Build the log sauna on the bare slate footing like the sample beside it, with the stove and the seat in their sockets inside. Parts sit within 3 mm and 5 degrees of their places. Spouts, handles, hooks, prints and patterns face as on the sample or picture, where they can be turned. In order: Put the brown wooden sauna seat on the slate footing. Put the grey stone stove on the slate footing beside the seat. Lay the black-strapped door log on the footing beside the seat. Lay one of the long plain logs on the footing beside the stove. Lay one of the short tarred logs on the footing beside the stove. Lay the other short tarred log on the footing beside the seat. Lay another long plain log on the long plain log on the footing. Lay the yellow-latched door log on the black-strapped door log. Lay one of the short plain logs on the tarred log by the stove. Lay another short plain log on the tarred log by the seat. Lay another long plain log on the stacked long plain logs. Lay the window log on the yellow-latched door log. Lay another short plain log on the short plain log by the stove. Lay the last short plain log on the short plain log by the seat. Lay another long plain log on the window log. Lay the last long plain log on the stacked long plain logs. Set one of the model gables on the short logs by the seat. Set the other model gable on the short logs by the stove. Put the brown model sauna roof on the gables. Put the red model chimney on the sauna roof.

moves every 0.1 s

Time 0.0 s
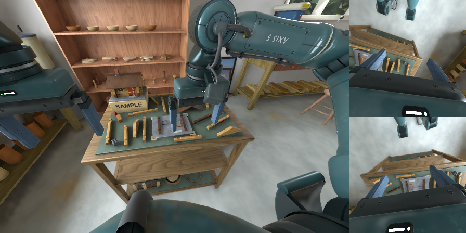C540 R516556310500600501403500476110e590515314 L446547290500600500403500476110e383506253

hold
B502498499
B508493497
B516486495
B524480493
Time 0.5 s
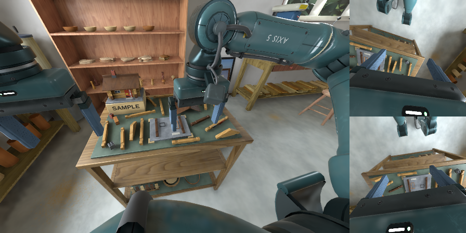C540 R516556310500600501403500476110e590515314 L446547290500600500403500476110e383506254

B530474491
B535470489
B538468488
B539467488
B538467488
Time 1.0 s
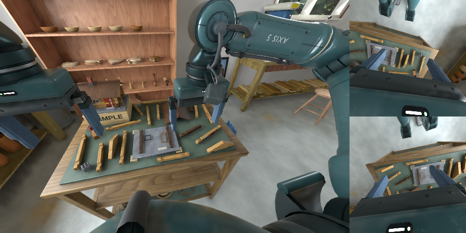C540 R516556310500600501403500476110e588515312 L446547290500600500403500476110e382506250

B535469489
B532472490
B527477492
B521483493
B513489496
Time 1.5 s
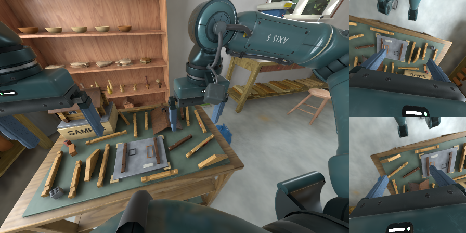C540 R516556310500600500403500476110e589515313 L446547290500600500403500476110e382506252

B506495498
hold
hold
hold
hold
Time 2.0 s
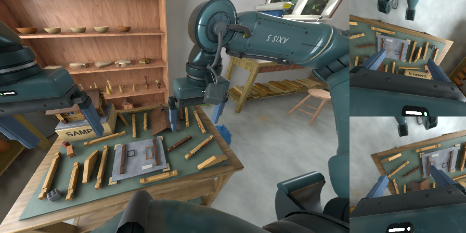C540 R516556310500600501403500476110e590515314 L446547290500600500403500476110e383506253

L497497502500499500500
L492496504500498500500
L485501509500497500500
L479510513500495500460
L473518516500494500460
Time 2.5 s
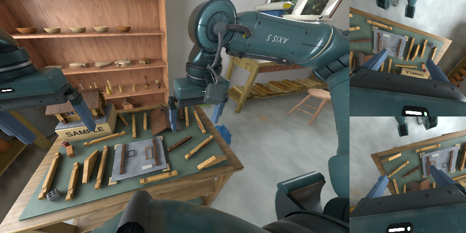C540 R516556310500600501403500476110e590515314 L438549295500600500405500469100e381508252

L468524518500494500460
L466529519500494500460
L466532520500494501460e491517493
L467533520500494501460e493514494
L467533520501494500464
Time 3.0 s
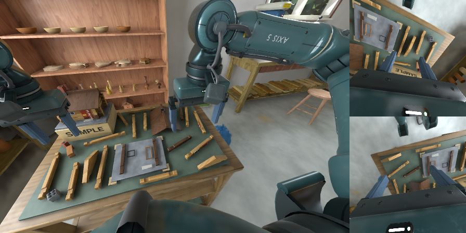C540 R516556310500600501403500476110e590515314 L420566306500600499409500459055e375518248

L467533520501494500500
L466534520500494501500
L466533520500494501500
L466533520501494500500
L467533520501494500500
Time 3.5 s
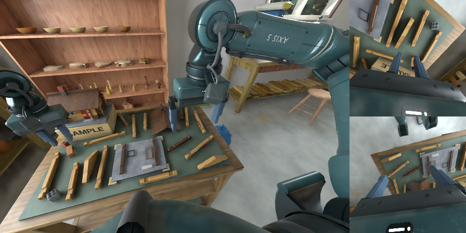C540 R516556310500600501403500476110e590515314 L403583315500600499414500449033e373527248

L467534520500494500500
L468533520500494500500e503510511
L468533519501494501500e504509513
L472532517501494501500
L477531515501495500500
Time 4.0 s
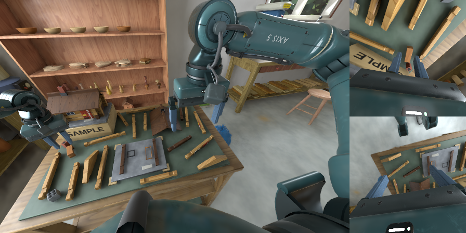C540 R516556310500600501403500476110e590515314 L384604326500600499421499439033e375534254

L485525511501496500500
L491519506
L496513503500499500500
L500508501
hold
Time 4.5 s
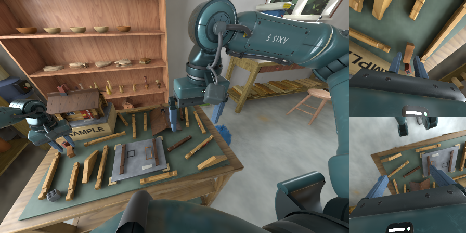C540 R516556310500600501403500476110e590515314 L380612329500600499423499436033e376538258

hold
L500500500
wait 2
L499502500
L499505500
L499508500501500501500
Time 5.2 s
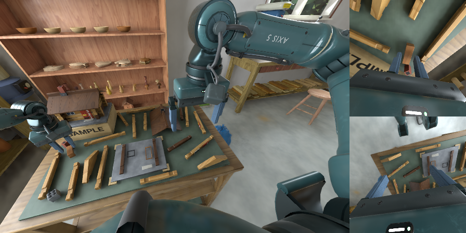C540 R516556310500600501403500476110e590515314 L380614329500600499423499436033e376539258

L499510500
L500510500500500500500
L500508500
L500505500
L500502500
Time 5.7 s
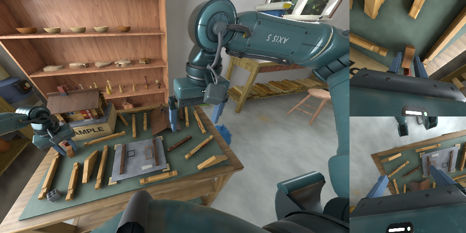C540 R516556310500600501403500476110e590515314 L380618329499600500423499436033e376541258

hold
L500500500500500500482
hold
hold
hold
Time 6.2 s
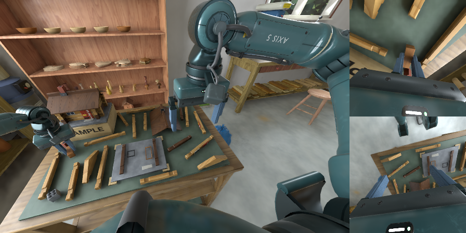C540 R516556310500600501403500476110e590515314 L380618329499600500423499436020e376541258

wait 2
L501498500
L502494500500501500500
L508488500500502500500
L517483500500503500500
L528479499500504500500
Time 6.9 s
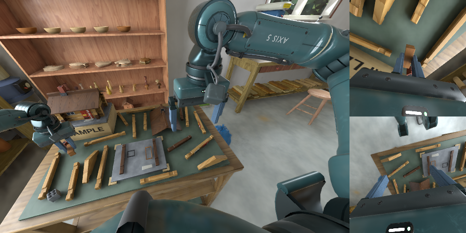C540 R516556310500600501403500476110e590515314 L384613329499600500421499439020e376539258

L538478499500506500500e502486502
L545481499500507500500
L549485499500506500500
L551491499499506500500
L551496499499507499500
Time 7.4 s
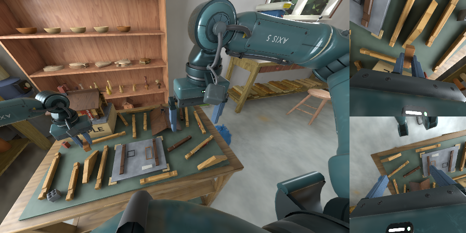C540 R516556310500600501403500476110e590515314 L409604328498600500414499448020e379533262

L550499499500507499500
L551500499500507500500e515496520
L551500499500506500500e519494523
L550500499500506500500
L551500499500507499500
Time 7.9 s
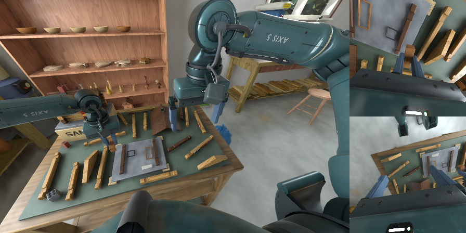C540 R516556310500600501403500476110e590515314 L437603328498600500409499460020e389531274

L551501499500507499500
L551504499500506500500
L548507499500506500500
L543511499500506500500
L536513499501506499500
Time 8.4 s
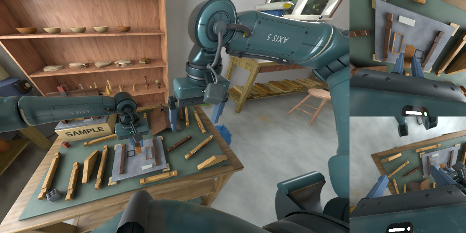C540 R516556310500600501403500476110e590515314 L463606327498600500404498471020e404534287

L525513500501505499500
L514512500
L506509500500501500500
L502506500
hold
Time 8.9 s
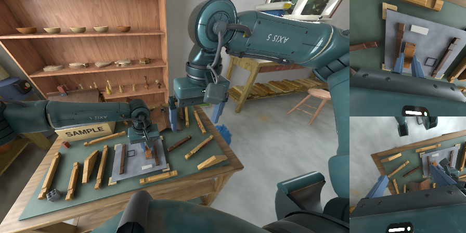C540 R516556310500600501403500476110e590515314 L471612327499600501403499476020e410537291

hold
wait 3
L499500500
L498500500
L498501500501499500500
L498502501
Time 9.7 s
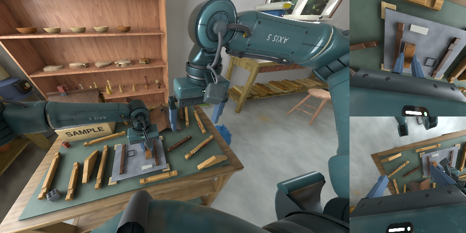C540 R516556310500600501403500476110e590515314 L470612327499600501403499475020e409537290

L499504501
L500505500
L500504499
L500503500e502498501
L500503500
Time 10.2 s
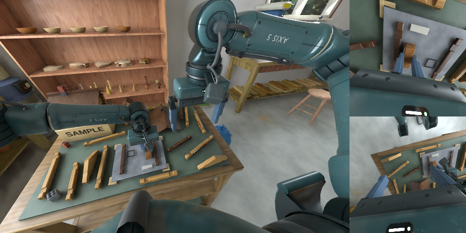C540 R516556310500600501403500476110e590515314 L470614327499600502403499475020e410538290

L500503500500500500510
L500501500500500500509
hold
hold
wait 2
L500496500
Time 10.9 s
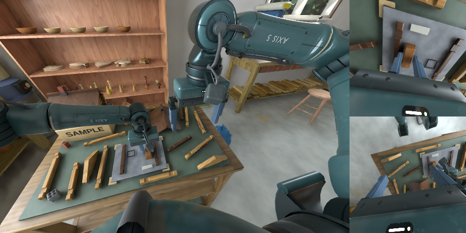C540 R516556310500600501403500476110e590515314 L470615327499600502403499475029e410538291

L500491500
L500482500
L500476500
L500477500
L500482500
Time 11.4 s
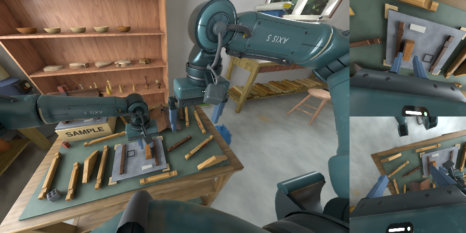C540 R516556310500600501403500476110e590515314 L470605327499600502403499475029e409533290

L500490500
L500496500
L500499500
hold
hold
hold
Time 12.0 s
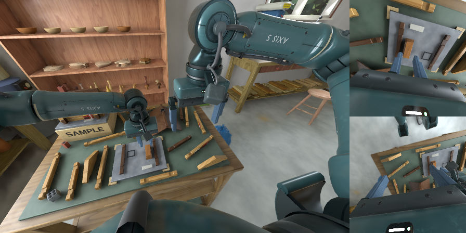C540 R516556310500600501403500476110e590515314 L470602327499600502403499475029e409531289

B500500505
B499500514
B499501524
B499501534
B500500543
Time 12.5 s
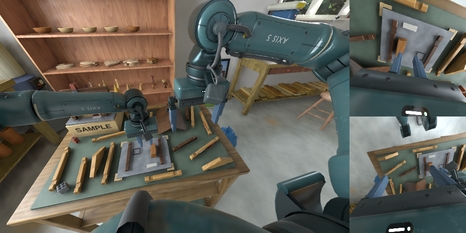C540 R516556310500600501403500476110e590515314 L470602327499600502403499475029e409532289

B500500550
B499500557
B499501564
B499501570
B499501574
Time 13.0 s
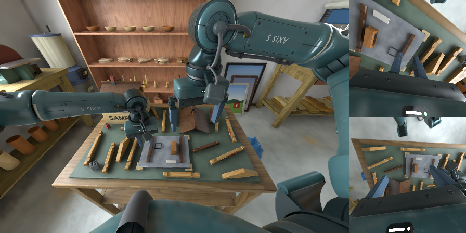C540 R516556310500600501403500476110e590515314 L470602327499600502403499475029e409531289

B498500576
B498500578
B499501579
B499501578
B499501575
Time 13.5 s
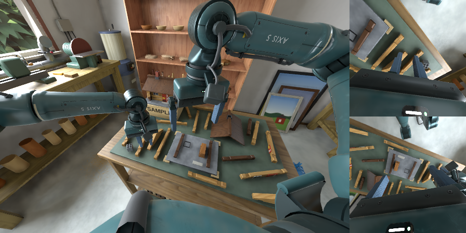C540 R516556310500600500403500476110e590515314 L470603327499600502403500475029e409532289

B499501573
B499500568
B499500562
B499500556
B499501548
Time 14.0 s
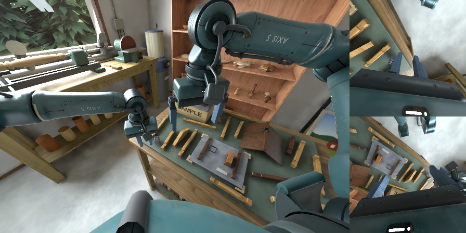C540 R516556310500600501403500476110e590515314 L470602327499600502403499475029e409532289

B499501540
B499500531
B500500521
B500500511
hold
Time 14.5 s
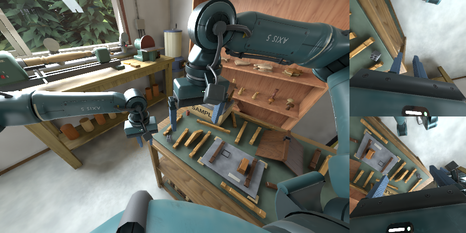C540 R516556310500600501403500476110e590515314 L470602327499600502403499475029e409532289

hold
hold
hold
hold
R499499502500501500500 L499498500500498500500
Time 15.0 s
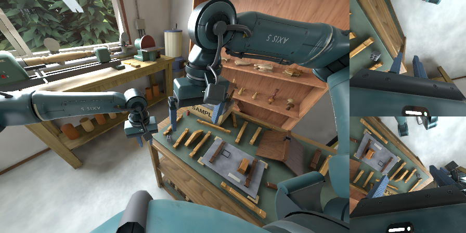C540 R516556310500600501403500476110e590515314 L470602327499600502403499475029e409532289

R497500506500502500500 L498496499499496500500
R494508511500503500500 L495493498498494499500
R492516516500505500460 L493491498498491499500
R489524520500506500460 L492490498498489499500
R487529523500506500460 L492490497498488499500
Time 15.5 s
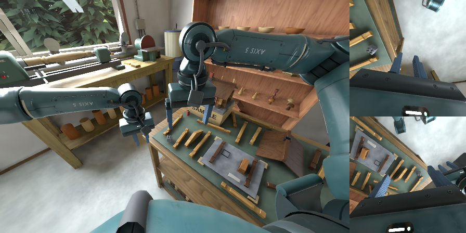C540 R512564319500600500401500484096e587518317 L467598326500600498409500460029e406530288

R486533525500506500460 L490493497497487499500
R487534525500506500460 L489495497497487499500
R487534525501506500460e486513508 L488497496498487499500
R486533524501506500464e486510507 L488499496498487499500
R486533524500506500500 L488500496497487498500
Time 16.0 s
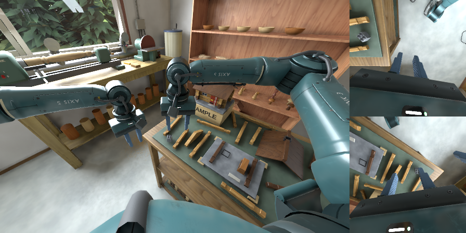C540 R504582333500600500400500496051e579526322 L461596324504600494422499438029e401529284

R487533525500505500500 L489501497497487498500
R487534525501505501500 L489501497498487498500
R487534524501506501500 L489500497498487498500
R488532521501506500500 L490500497498487498500
R491530517500505500500 L491500497498488498500
